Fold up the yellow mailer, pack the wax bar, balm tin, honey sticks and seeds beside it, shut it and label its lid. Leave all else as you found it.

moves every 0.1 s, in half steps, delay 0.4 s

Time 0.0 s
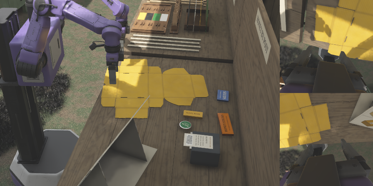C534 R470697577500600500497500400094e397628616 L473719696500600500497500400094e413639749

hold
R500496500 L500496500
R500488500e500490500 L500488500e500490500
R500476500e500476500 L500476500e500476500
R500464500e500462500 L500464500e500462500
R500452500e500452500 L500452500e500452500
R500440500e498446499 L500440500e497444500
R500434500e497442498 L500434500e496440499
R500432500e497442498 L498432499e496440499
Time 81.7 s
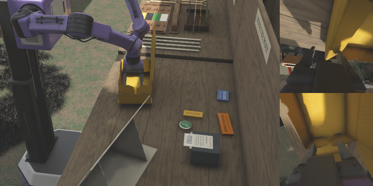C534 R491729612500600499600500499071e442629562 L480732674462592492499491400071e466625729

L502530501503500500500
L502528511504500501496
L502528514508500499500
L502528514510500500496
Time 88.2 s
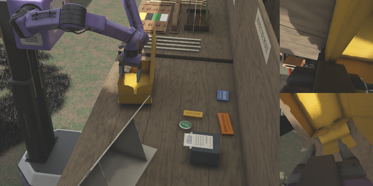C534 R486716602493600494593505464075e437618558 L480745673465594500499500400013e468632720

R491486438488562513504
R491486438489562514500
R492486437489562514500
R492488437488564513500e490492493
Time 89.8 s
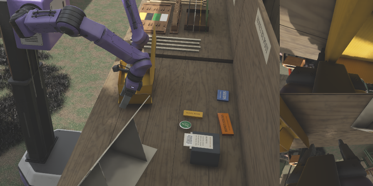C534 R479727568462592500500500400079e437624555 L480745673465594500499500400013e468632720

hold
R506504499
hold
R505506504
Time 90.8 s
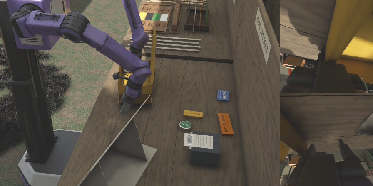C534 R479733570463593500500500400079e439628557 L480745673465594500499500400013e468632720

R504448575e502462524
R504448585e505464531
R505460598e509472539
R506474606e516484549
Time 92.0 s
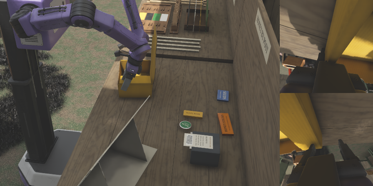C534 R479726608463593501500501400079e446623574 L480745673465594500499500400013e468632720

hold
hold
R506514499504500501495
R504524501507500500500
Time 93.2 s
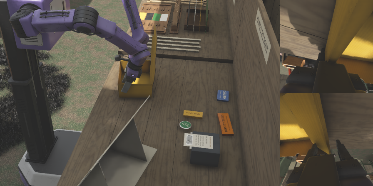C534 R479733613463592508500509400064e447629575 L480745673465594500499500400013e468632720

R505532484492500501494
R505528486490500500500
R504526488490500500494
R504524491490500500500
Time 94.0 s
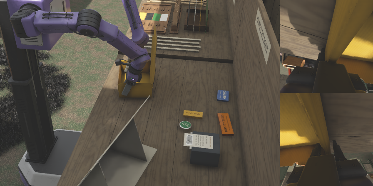C534 R480741613463593504500504400042e449633578 L480745673465594500500500400013e468632720

R504508495497500500494
R504506495
R504506495497500500494
hold
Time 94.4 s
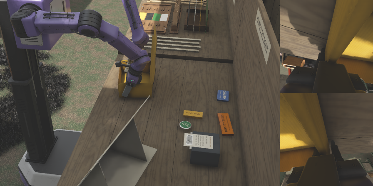C534 R480743612463593501500501400032e449634580 L480745673465594500500500400013e468632720

R502504494499500502494
hold
R503504492499500502494
hold
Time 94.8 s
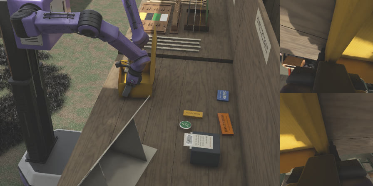C534 R480743613463593501500501400022e449634580 L480745673465594500500500400013e468632720

R504504495
hold
R504504495499502502494
hold
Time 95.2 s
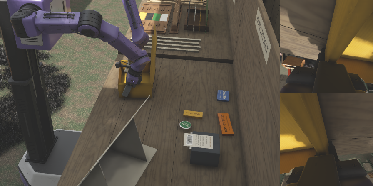C534 R480743612463593501500501400017e449634580 L480745673465594500500500400013e468632720

R504502495499502502500
hold
hold
hold
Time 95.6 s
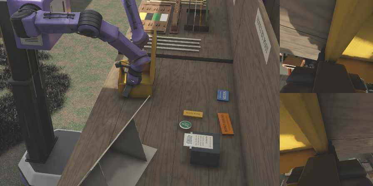C534 R480744612463593500500500400015e449634580 L480745673465594500500500400013e468632720

hold
hold
hold
hold
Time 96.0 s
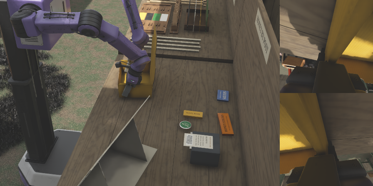C534 R480744612463593500500500400015e449634580 L480745673465594500500500400013e468632720

R504502498
hold
hold
hold
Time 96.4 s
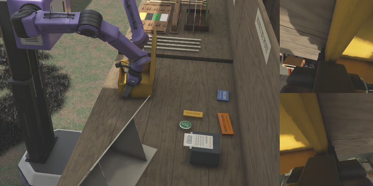C534 R480744612463593500500500400014e449634580 L480745673465594500500500400013e468632720

R504498498
R504494498
R504492498499500502507
R504492498
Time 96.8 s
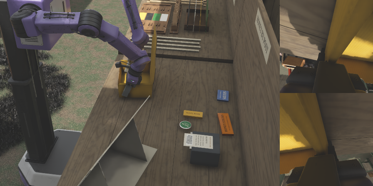C534 R480744612463593500500500400014e449634580 L480745673465594500500500400013e468632720

R504496498
R504502498
hold
hold
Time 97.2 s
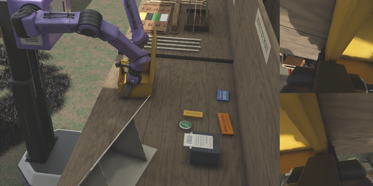C534 R480743612463593499500499400014e449634581 L480745673465594500500499400013e468632720

R504502498
hold
hold
R504510498502502501510
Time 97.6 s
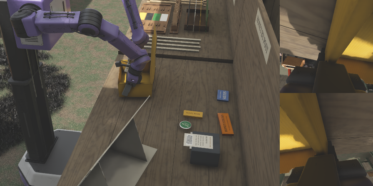C534 R480743612463593499500499400014e449634581 L480745673465594500500499400013e468632720

R503520500
R503526500e503524500
R504530498e503528500
R504532498
R502530497499500504496
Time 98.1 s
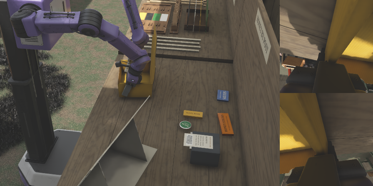C534 R480743612463593500500499400014e449635581 L480745673465594500500500400013e468632720

R500528497
R499526494498500509496
hold
R498524493497498510496
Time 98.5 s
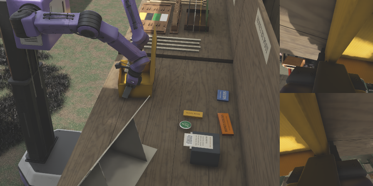C534 R480745612466594501499500400021e449636580 L480745673465594500500500400013e468632720

hold
R496524492496498512496
hold
hold
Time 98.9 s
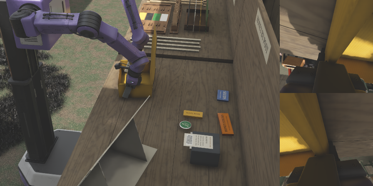C534 R480745613467594502499502400019e449636579 L480745673465594500500500400013e468632720

R498510493496498512505
R498498493
R498490493
R497484498496500512505
R500484500498502509505
R501486498 L497518500
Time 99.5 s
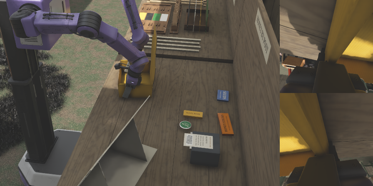C534 R480745612468595502499502400017e449635579 L480745673465594500500500400013e468632720

R501492498502502504505
R501498498
hold
hold
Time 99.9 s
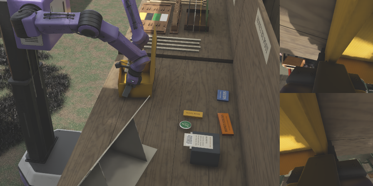C534 R480743612464593499500499400014e449634580 L480745673465594499500499400013e468632720

hold
R503500500
hold
L496518502
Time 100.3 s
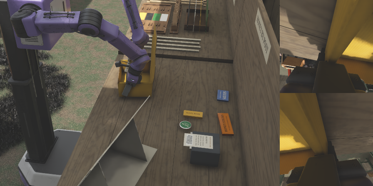C534 R480743612464593499500499400013e449634580 L481745673465594499499499400013e468632720

R503502500
R503510500
R503518500
R503524500
R503526500
R503530500
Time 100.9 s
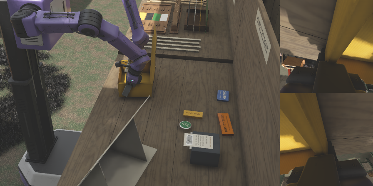C534 R480743612464593499500499400013e449634580 L481745673465594499499499400013e468632720

R503532500
hold
R500528500
hold
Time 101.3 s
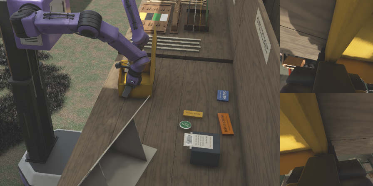C534 R480744612464593500500500400014e449635580 L481745673465594500499500400013e468632719

hold
hold
hold
hold
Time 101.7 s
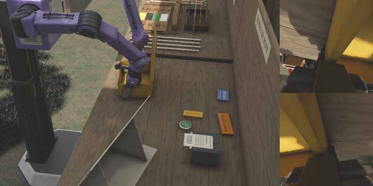C534 R480745612467594500500500400014e449635580 L481745673465594500499500400013e468633719

R498514499500502510513 L496508502501500508514
R497504500 L496498502
R498482499 L496476502e497488518
R498454499e496478489 L498450503e495470521
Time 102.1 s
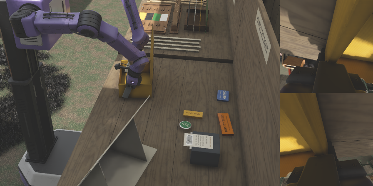C534 R480745612467594500500500400014e449635580 L481745673465594500499500400013e468633719

R496418499e490452483 L496416502e489444529
R490388500e482426477 L492388501
R485364496e471404471 L487368500498504499500
R478358489500502497500e459392465 L486364502498508496500
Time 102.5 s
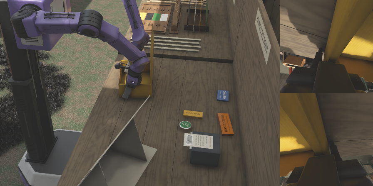C534 R481744612465594500500500400027e449633580 L480743673463593500499500400027e468631721

R453382465500508487500e437382444 L477394508498524489500
R423416443498516476500e413378423 L465434514498538479500
R396450423497522468500e393382416 L453472517496550472500
R379470415496524462500e381390422 L447492518494556468500
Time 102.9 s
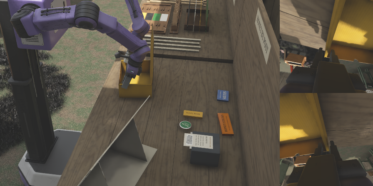C534 R479724611464593500499500400027e445620575 L479724673463593500498499400027e464618726

R377480417496524462500e378402440 L446502520489558467500
R384486424496522465500 L449506522488558469500
R405490440497518470500 L452508522486556472500
R425492454497514478500 L456508519485552474500
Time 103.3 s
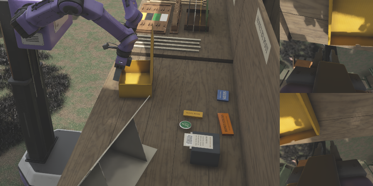C534 R466713600479598501489499401027e430601563 L473716676477597505475499403027e459607730

R451496472498508486500 L466506512489538482500
hold
hold
hold
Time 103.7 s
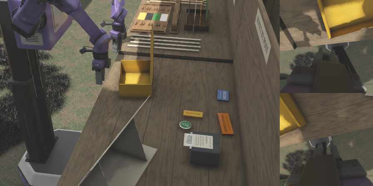C534 R450711589497600500478500402027e414588558 L465717679495600503447500415027e454602734

R501500498
hold
hold
hold
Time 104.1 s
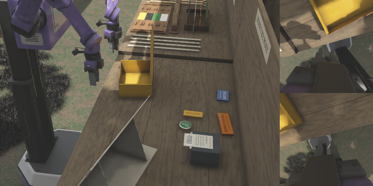C534 R447711588500600500477500403027e411586559 L463717680499600500439500421027e453600736

R497500500 L499500502
R496498499 L499500502
R493496500
L497498500
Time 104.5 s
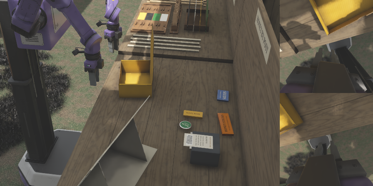C534 R447711587500600500477500403027e411586559 L463717680499600500439500421027e453600736

hold
hold
hold
hold
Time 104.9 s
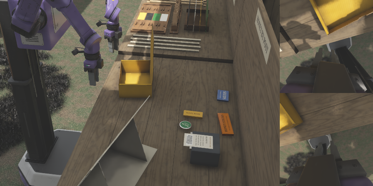C534 R446710587500600500477500403027e410585559 L463717680499600501439500421027e453600736

B502500495
B506500487
B510500475
B515499462
R502502497 B519499451
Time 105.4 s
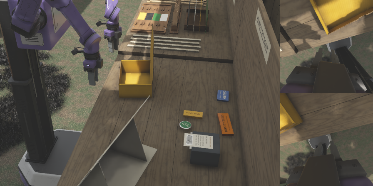C534 R446710587500600500477500403027e410585559 L463717680499600501439500421027e453600735

R501502496 B523499442
R500502497500502500500 B526498434
R498500499 L501500498 B529498425
B532497419
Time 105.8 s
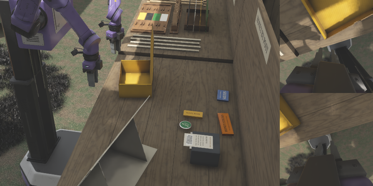C534 R446710582500600500470500405027e407585555 L469717673500600500433500425027e465600727

B534496415
B535496412
L498500496 B535496413
B536496414
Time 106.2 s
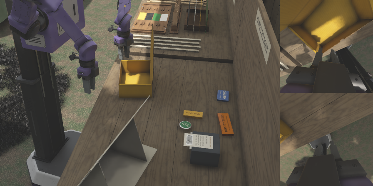C534 R442710567500600500453500412027e398585547 L481717652500600501421500438027e489600705

R497500500 L497500500 B536496416
B535496420
B533496424
B531496430
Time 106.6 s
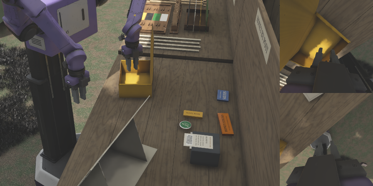C534 R432710548500600500432500426027e385585540 L491717621500600501408500460027e511600670

B528497438
B524497447
R500498503 B521497455
B517498463
